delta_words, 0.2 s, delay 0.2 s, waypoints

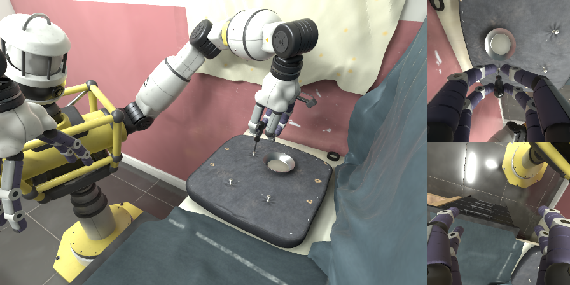R -446 455 445, 0 100 0, 24 0 97, 202, tips 29 -117 235, 29 116 235, -29 116 235, -29 -116 235. L 196 455 718, -3 97 24, -62 17 -77, 11, tips 29 19 235, 29 -18 235, -29 -22 235, -29 24 235. Camera 672, 0 58 82, 100 0 0

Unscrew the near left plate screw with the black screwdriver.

R right 0i500500500m500500500r500500500 L right 7 up 1 away 21 tipaway 2 ccw 43 tipright 12 close 1t500500500i500500500m500548474r500450474
